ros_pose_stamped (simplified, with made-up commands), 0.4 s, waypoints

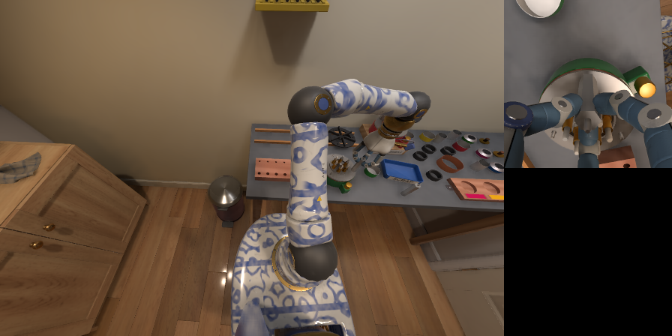R 389 -316 131, 0 -1 -100, -62 79 -1, 12, tips 0 -14 146, 12 7 146, -12 8 146. Base. Camera 11 147 671, 56 -3 -83, -5 -100 0
pose: {position: {x: 0.3888, y: -0.3157, z: 0.1315}, orientation: {x: 0.327, y: -0.945, z: 0.004, w: 0.001}}
gripper: {position: 0.0119}
thumb: {thumb_x: 0.0000, thumb_y: -0.0137, thumb_z: 0.1455}
index: {index_x: 0.0118, index_y: 0.0066, index_z: 0.1460}
middle: {middle_x: -0.0125, middle_y: 0.0076, middle_z: 0.1456}
base: {forward: 0.0000, left: 0.0000, turn_left: 0.000}

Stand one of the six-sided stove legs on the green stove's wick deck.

pose: {position: {x: 0.3890, y: -0.3155, z: 0.1304}, orientation: {x: 0.330, y: -0.944, z: 0.003, w: 0.000}}
gripper: {position: 0.0182}
thumb: {thumb_x: 0.0000, thumb_y: -0.0176, thumb_z: 0.1456}
index: {index_x: 0.0148, index_y: 0.0086, index_z: 0.1463}
middle: {middle_x: -0.0156, middle_y: 0.0095, middle_z: 0.1458}
base: {forward: -0.0001, left: 0.0002, turn_left: 0.000}
